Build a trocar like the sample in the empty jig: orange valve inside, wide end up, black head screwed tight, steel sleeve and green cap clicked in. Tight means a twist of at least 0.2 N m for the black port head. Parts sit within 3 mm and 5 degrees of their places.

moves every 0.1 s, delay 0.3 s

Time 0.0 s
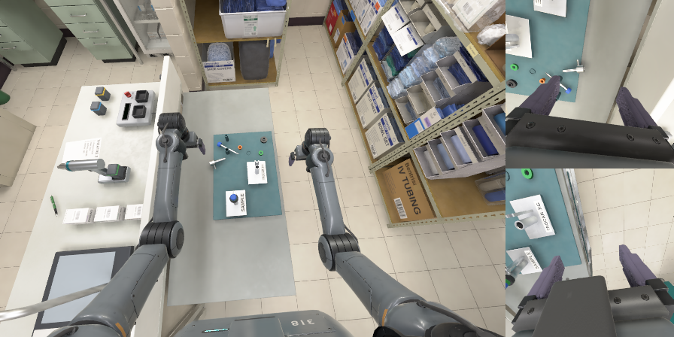C569 R558692330500600500600500507094e563643240 L435682338500600500400500493094e439634248

hold
B500500498
B501499491
B502498482
B504497472
B505497464
B505496456
B506495449
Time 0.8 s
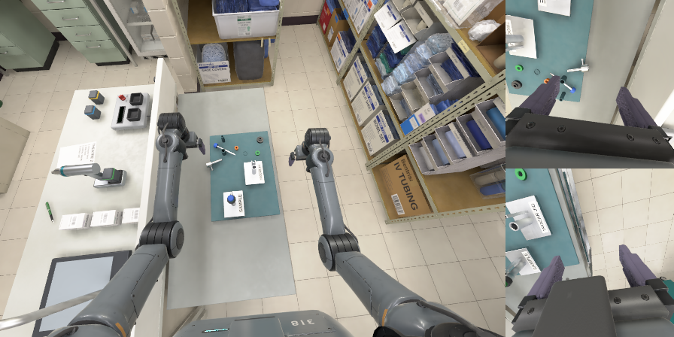C569 R558692330500600500600500507094e563643240 L435682338500600500400500493094e439634248

B507494443
B508493437
B508493431
B509493427
B509492424
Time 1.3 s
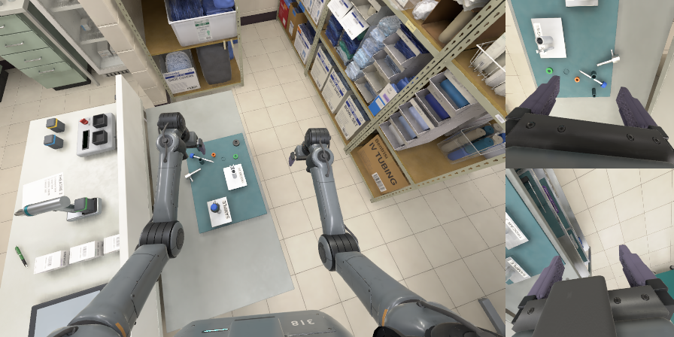C569 R558692330500600500600500507094e563643240 L435682338500600500400500493094e439634248

B509492422
B509492421
B510492421
B510492422
B509492424
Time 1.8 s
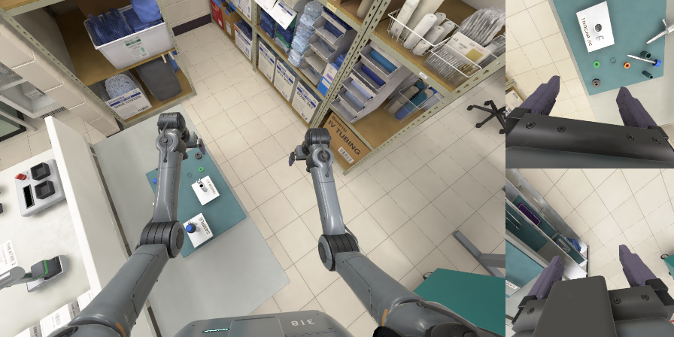C569 R558692330500600500600500507094e563643240 L435682338500600500400500493094e439634248

B508492427
B508493431
B508494436
B507494441
B506495448
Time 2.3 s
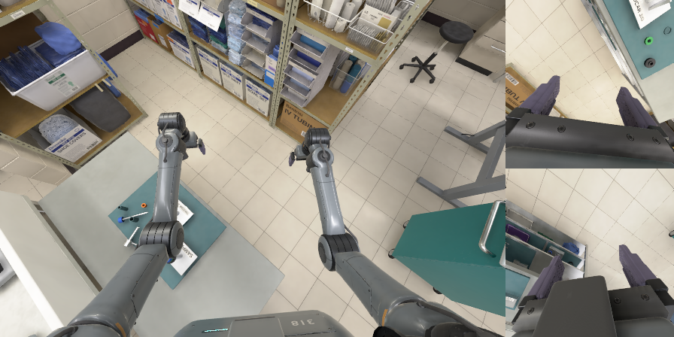C569 R558692330500600500600500507094e563643239 L435682338500600500400500493094e439634248

B505496456
B505497464
B504497472
B503498480
B501499489
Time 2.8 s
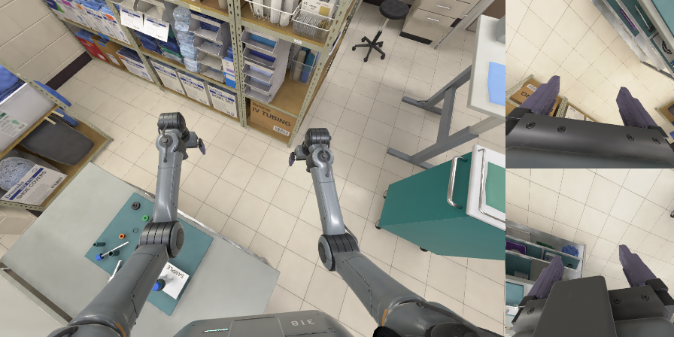C569 R558692330500600500600500507094e563643240 L435682338500600500400500493094e439634248

hold
hold
hold
hold
hold
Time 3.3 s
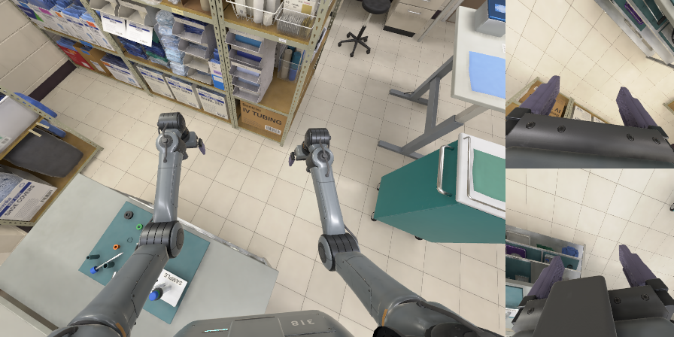C569 R558692330500600500600500507094e563643240 L435682338500600500400500493094e439634248

R500501500 L500501500
R500506500e500506500 L500506500e500506500
R500513500e500513500 L500513500e500513500
R500519499e500519500 L500519499e500519500
R500523500e500521500 L500523500e500521500
R500526500e500521500 L500526500e500521500
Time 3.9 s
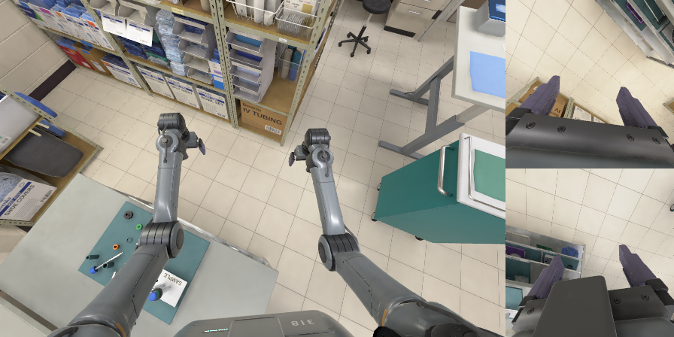C569 R558693330500600500600500507094e563643240 L435682338500600500400500493094e439634248

R500523500e500520500 L500523500e500520500
R500520500e500520500 L500520500e500520500
R500519500e500520500 L500519500e500520500
R500519500e500520500 L500519500e500520500
R500519500e500520500 L500518500e500520500
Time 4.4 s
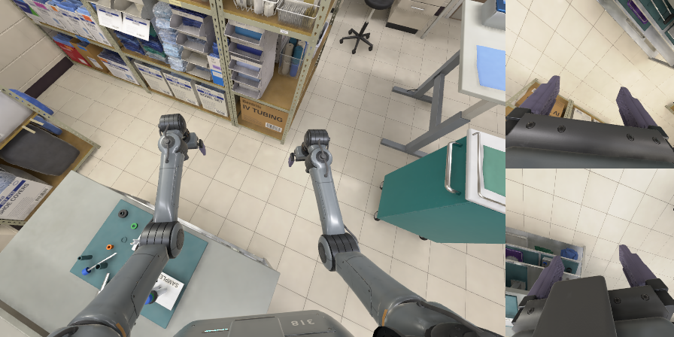C569 R558694330500600500600500507094e563642239 L435684338500600500400500493094e439633248

R500519500e500520500 L500519500e500520500
R500519500e500520500 L500519500e500520500
R500520500e500520500 L500520500e500520500
R500519500e500520500 L500519500e500520500
R500515500e500520500 L500515500e500520500
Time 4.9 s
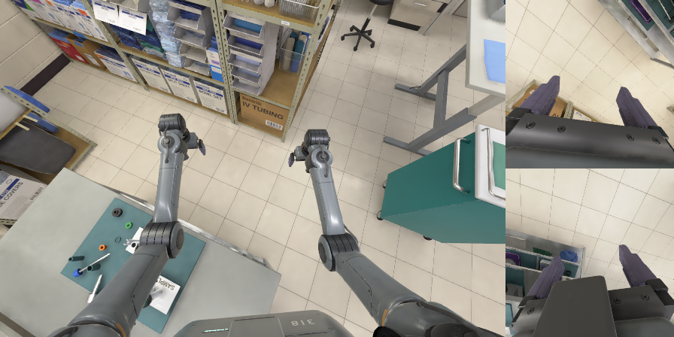C569 R558694330500600500600500507094e563643239 L435683338500600500400500493094e439634248

R500509500e500515500 L500509500e500514500
hold
L500500501
hold
hold
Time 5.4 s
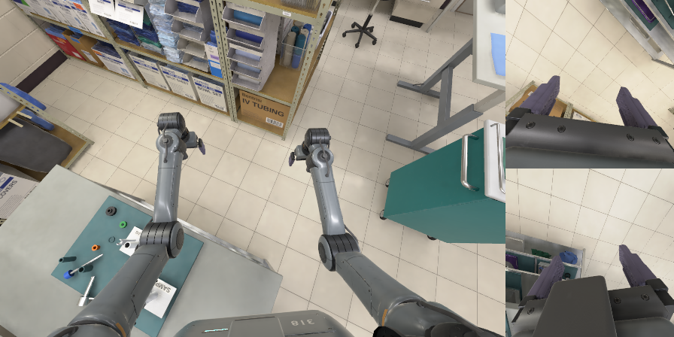C569 R558692330500600500600500507094e563643239 L435681338500600500400500493094e439634248

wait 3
R500500500
hold
hold
L499500499500500500460e498497504
L492501497500500499460
L482502495500501498460
L468504490499501497500
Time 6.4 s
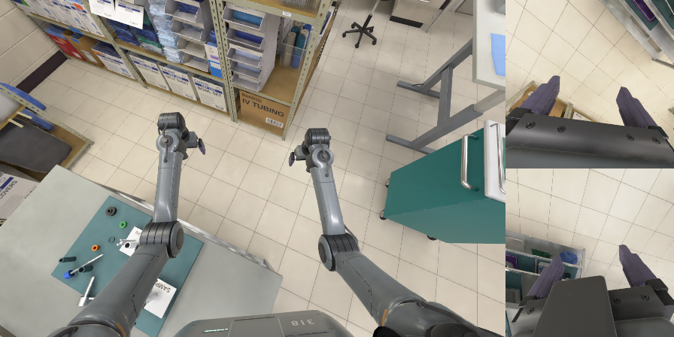C569 R558692330500600500600500507094e563643239 L435682338500600500400500493094e439634248

L456505485499501496471
L449506480500502495500
L448507477500502494500
L448507475500501495500
L449507473501501496500
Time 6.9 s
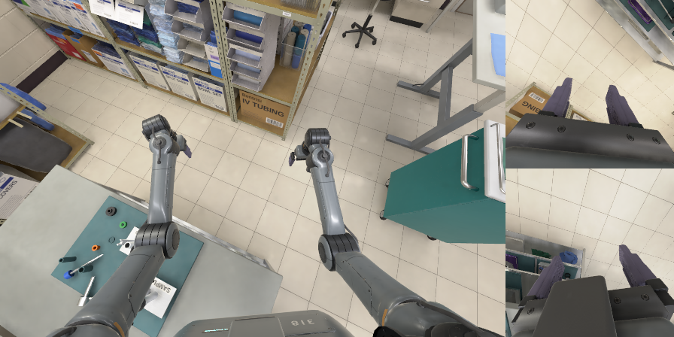C569 R558692330500600500600500507094e563643239 L418684333506600499400506495050e434635246

L452508470502501496500
L453509467502501496500
L454509465502501497500
L456508464503501497500
L458508461503501497500
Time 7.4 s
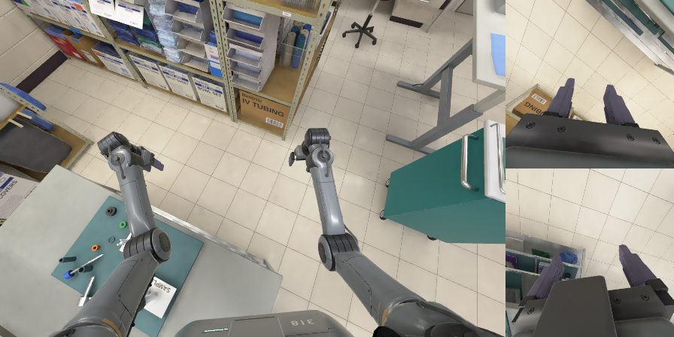C569 R558692330500600500600500507094e563643239 L390688318516599501401516498050e427637240

L459508459503501498500
L461508458503501498500
L464508456504500499500
L465508455504500499500
L467509453504501499500
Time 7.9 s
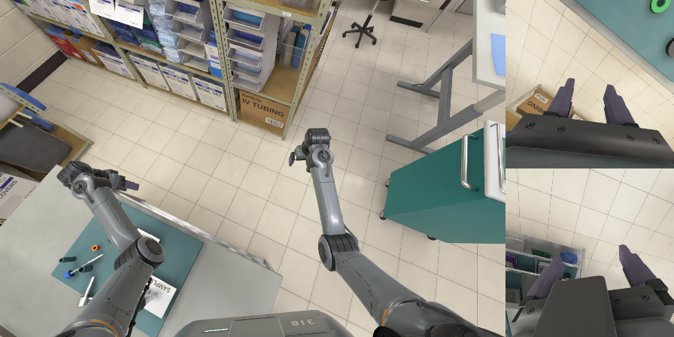C569 R558692330500600500600500507094e563643240 L368692299521598506402521501050e423639235

L469508451504501500500
L472508450504500501500
L474508449505500501500
L476507448505500502500
L479507447505500502500
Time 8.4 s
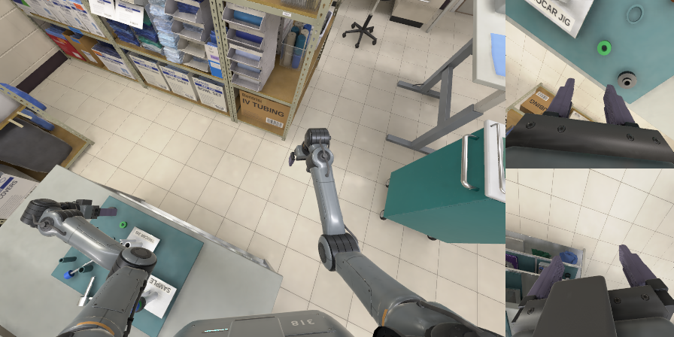C569 R558692330500600500600500507094e563643239 L347697270524596514403523504050e418641227

L481508446505500502500
L483508445504500503500
L486507444504501504500
L489508444505501505500
L491508444505500505500
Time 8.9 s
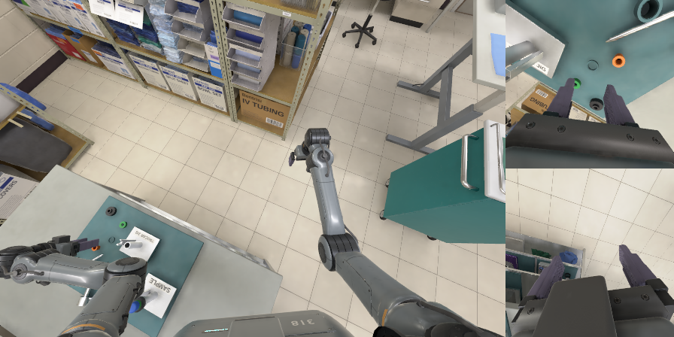C569 R558692330500600500600500507094e563643239 L335701241520595525402520506050e413641221

L495508443504500505500
L497508443504500506500
L499508445504500506500
L501507450503500506500
L502506462502500505500
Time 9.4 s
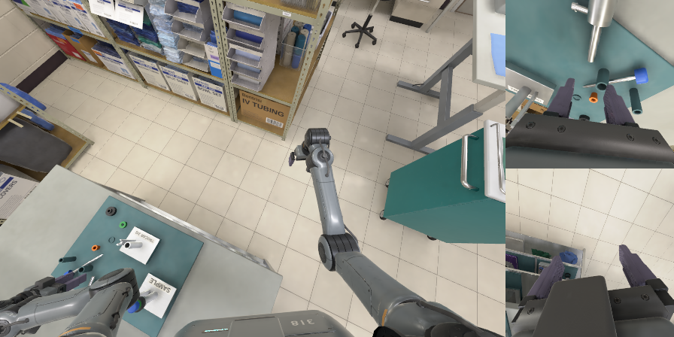C569 R558692330500600500600500507094e563643239 L330705212513594533401511509050e410641215

L502504477501500504500
L501502490
hold
hold
hold
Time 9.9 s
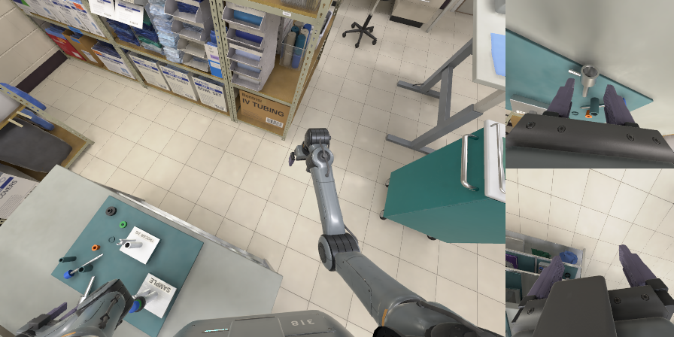C569 R558692330500600500600500507094e563643240 L330708188503592538400500509050e406641208

L500504500
L501508499
L501514499
L501518500
L501518500
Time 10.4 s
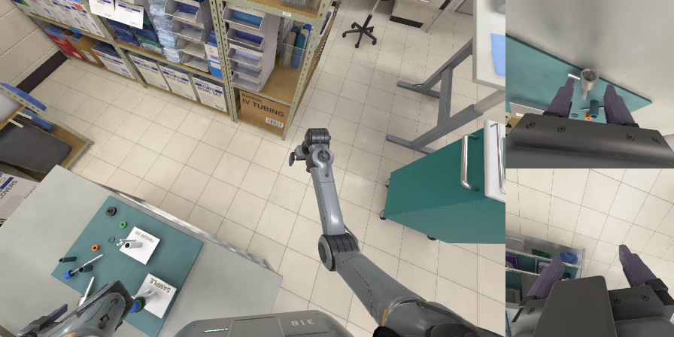C569 R558692330500600500600500507094e563643239 L330710188503593538400500509050e407641207

L500516500
L500511500
L500506500
L500503500
hold
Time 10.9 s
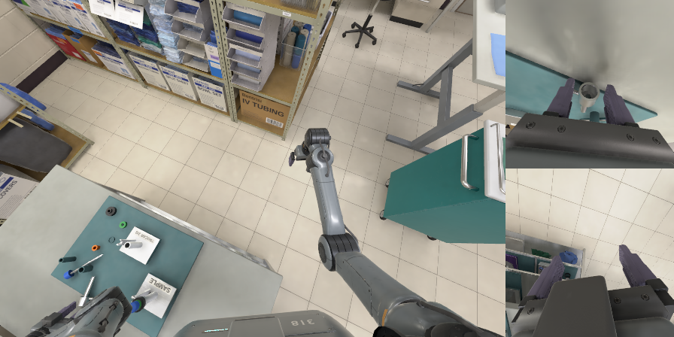C569 R558692330500600500600500507094e563643240 L330719188503592538400500509050e406641204

hold
L500500500500500500460
L500500500500500500460
L500500500500500500460
hold
L500500500500500500464
hold
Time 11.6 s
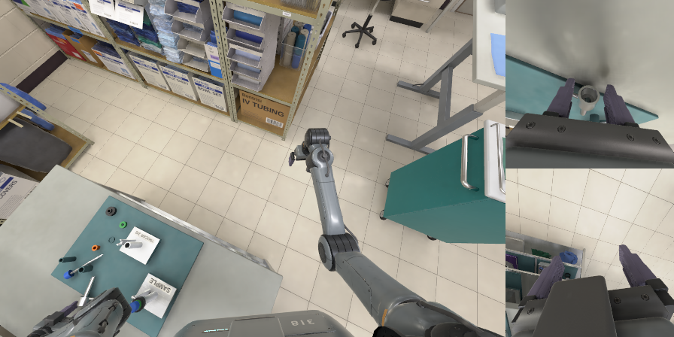C569 R558692330500600500600500507094e563643239 L330720188503592538400500509050e406641203

hold
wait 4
L497495498499501501500
L492489495497502503500
L482481489494505508500
L472473483490509512500
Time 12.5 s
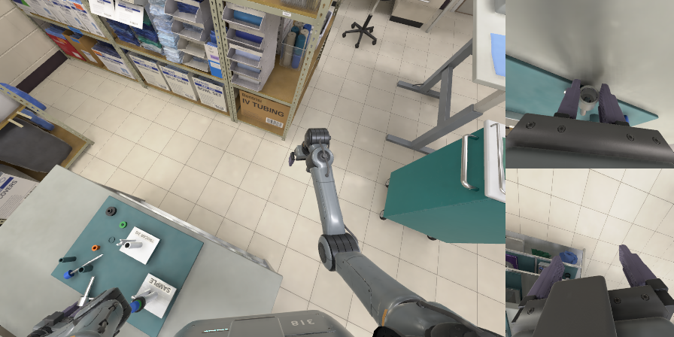C569 R558692330500600500600500507094e563643239 L330719187503593537400499509032e406641203

L464467480488512516500
L459463480486513518500
L459460483486515518500
L459458488486516518500
L459457493486517518500
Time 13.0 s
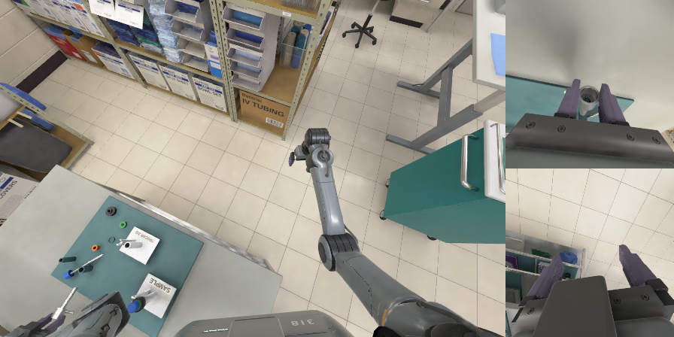C569 R558692330500600500600500507094e563643239 L314704179484597519407479529032e406641200

L461456498486518518500
L463455504486520518500e496497489
L465454511487521518500
L467454518487523518500
L471456523487524517500
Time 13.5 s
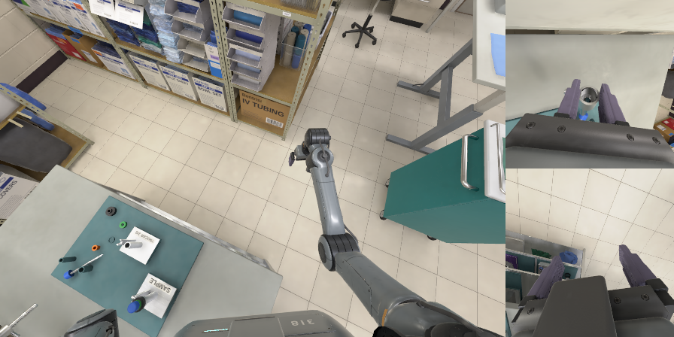C569 R558692330500600500600500507094e563643240 L292679176455589504434464566032e403639192

L477459530487525516500
L482461536488526516500e496497497
L489465542489528515500e497498501
L496470546490528514500e497499501
L504476549491529513500e499500500
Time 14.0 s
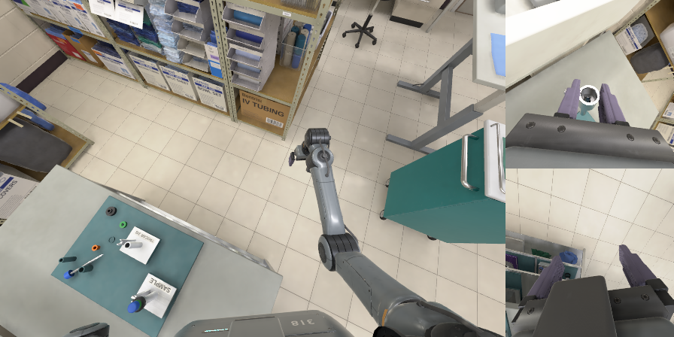C569 R558692330500600500600500507094e563643240 L277656191432572511484471594032e400637187

L512482551492530512500e500500501
L520487551493529511500e502501502
L527492551494529509500e503502501
L534497548495529507500e503502499
L539500543496528506500e505501490
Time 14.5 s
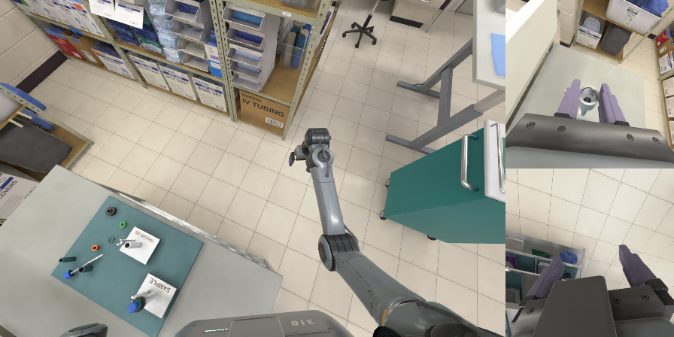C569 R558692330500600500600500507094e563643240 L281643218429558539542491590032e400637187

L543504539497527505500e507498473
L547507535498525504500e507493462
L551509530499524502500e508490459
L553510526500524501500e507487459
L554510521501523500500e507488465
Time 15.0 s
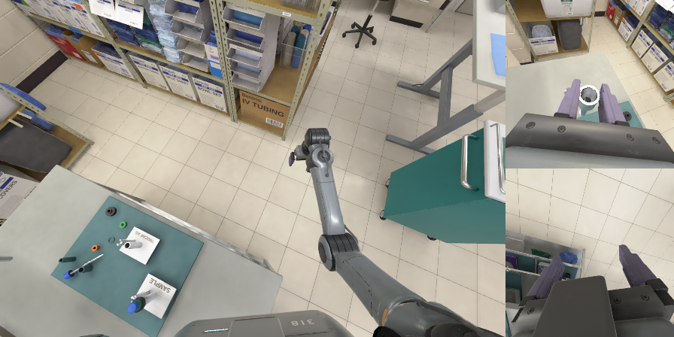C569 R558692330500600500600500507094e563643240 L304643242450555567582505557032e403636177

L556510517501522500500e507488469
L557510514502520499500e509491475
L558509510502520498500e508490476
L558508507502519497500e508490478
L557509503503518497500e509487477
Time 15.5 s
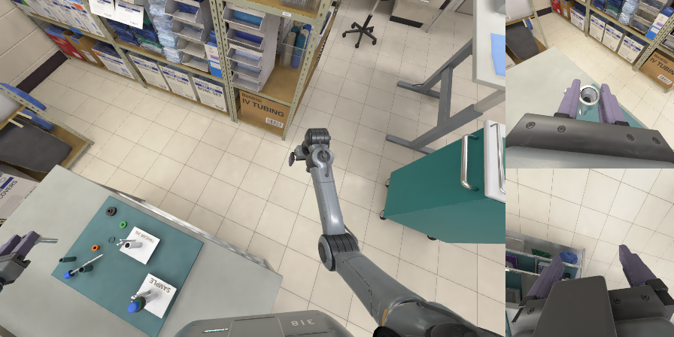C569 R558692330500600500600500507094e563643240 L331648253479554581597507521032e406631162

L554515497503515497500e515491479
L549521491502511497500e522498485
L541528485502507498500e529502488
L532532481501503499500e532502489
L522527483500501499500e525501492
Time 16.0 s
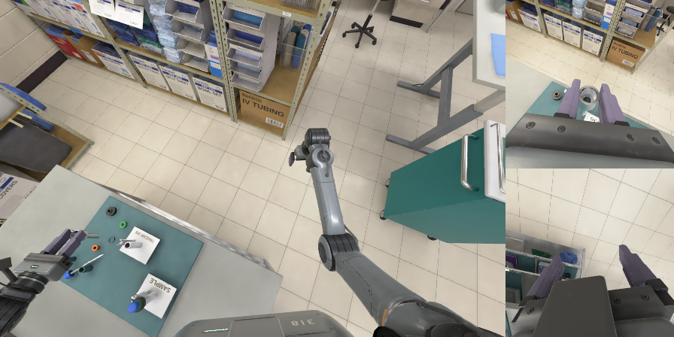C569 R558692330500600500600500507094e563643240 L365656253510550586599501487032e415626148

L514517489e516500495
L506508495
hold
hold
L499499500
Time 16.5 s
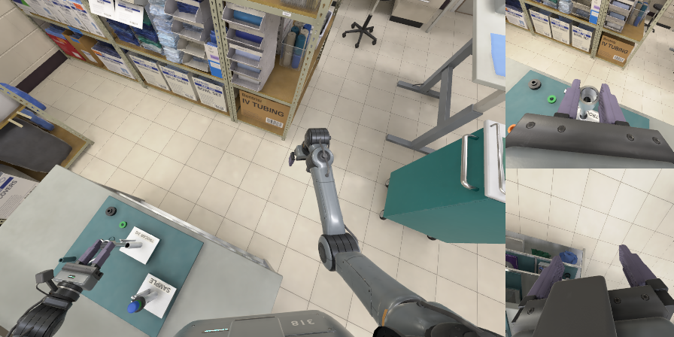C569 R558692330500600500600500507094e563643239 L377668246514550586599500484032e427627144

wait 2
L500502500
L500505500
L500510500
L500516499
L500524499
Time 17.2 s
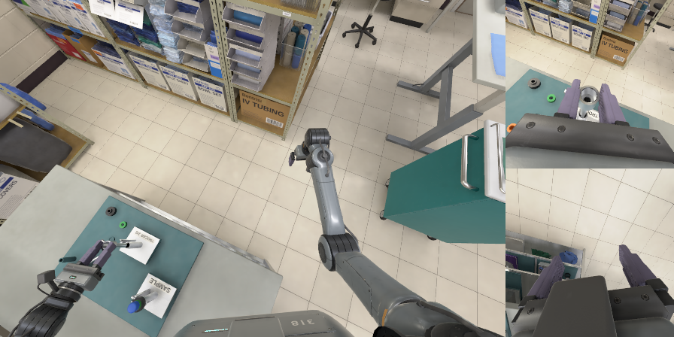C569 R558692330500600500600500507094e563643239 L376669246514550586599500484032e427627144

L500530500
L500530500
L500527500
L500519500e495499501
L500509500e495496497
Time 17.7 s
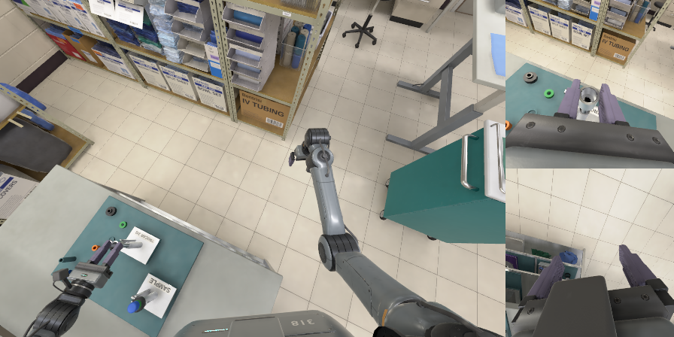C569 R558692330500600500600500507094e563643239 L377681246514549586599500484032e426629147

L500503499e497497497
hold
hold
L499500500499500500514
hold
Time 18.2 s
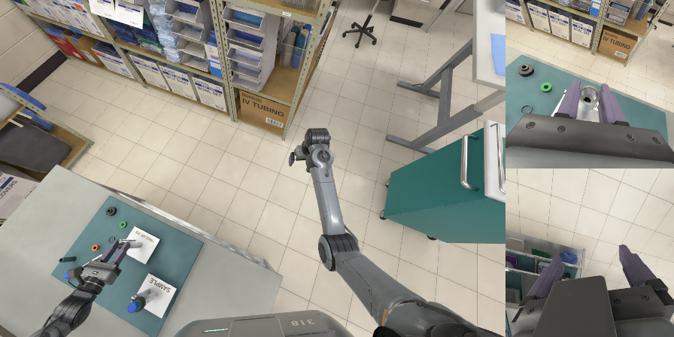C569 R558692330500600500600500507094e563643239 L377688246514549586599500484032e424628147

hold
hold
hold
hold
hold
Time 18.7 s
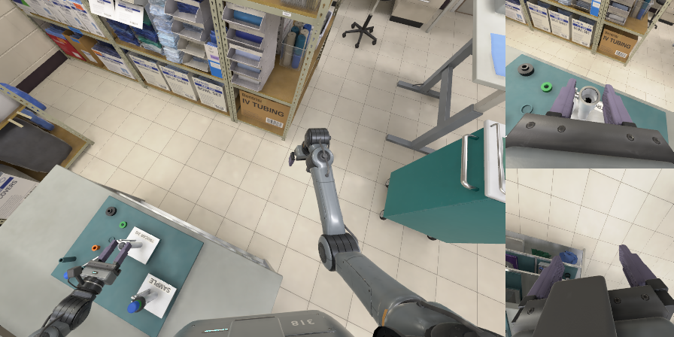C569 R558692330500600500600500507094e563643239 L376688246514550585599500484046e424628147

hold
L500496500499499499500
L500492500498498498503
L500491500493496495500
L500491500488492491500
L500492500483488488500
L500495499480486485503
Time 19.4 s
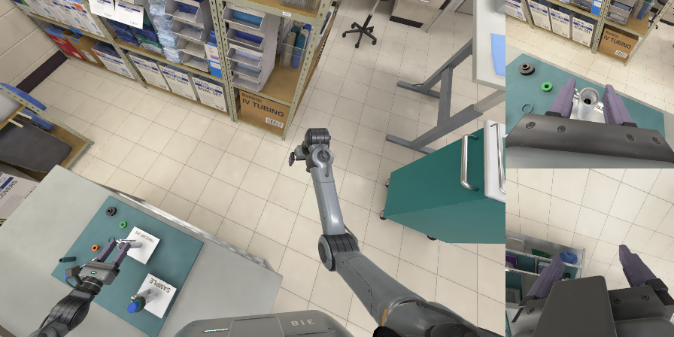C569 R558692330500600500600500507094e563643239 L376686246513553584599497487046e424627146

L499497499479484485500
L499497499478482487500e479500508
L500497499478480489500e470493507
L500497499479479490500e453478502
L499497498479479491500e441467504
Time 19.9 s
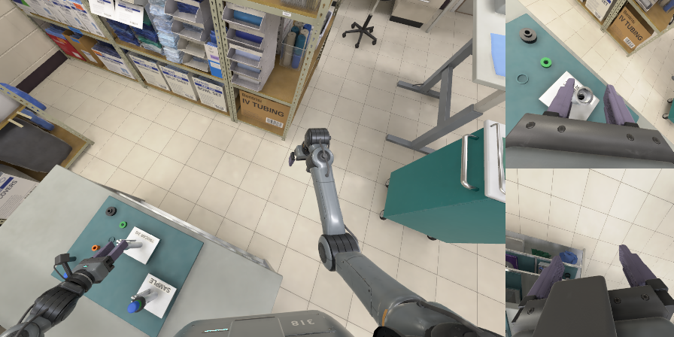C569 R558692330500600500600500507094e563643239 L376683245510576564595473518049e417626147

L499498498479478492500e436462513
L500498499480477494500e435458524
L500498498480476496500e437454535
L500498497481477498500e442451544
L499498499483478499500e454458547
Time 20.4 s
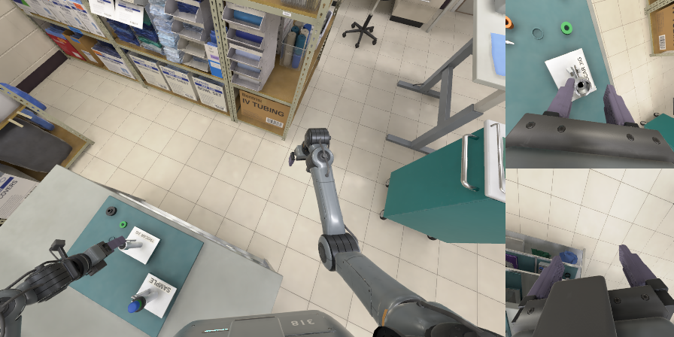C569 R558692330500600500600500507094e563643240 L376681245504595531573476564049e386608154

L499498499487483500500e469469540
L500498499492490500500e481476528
L500499498496495500500
hold
hold
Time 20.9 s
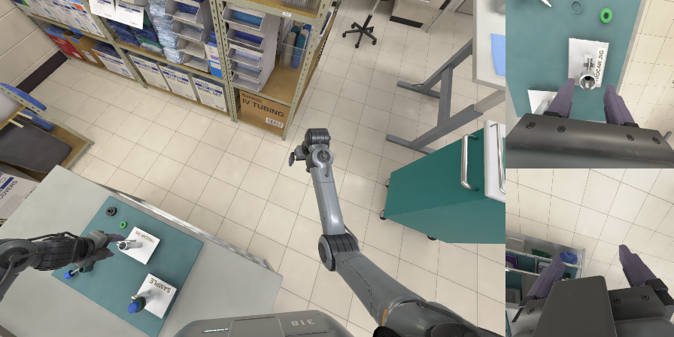C569 R558693330500600500600500507094e563643239 L376680244500600504545497589049e366591172

hold
L500505501
L501512501
L501517501
L500521501e498500508
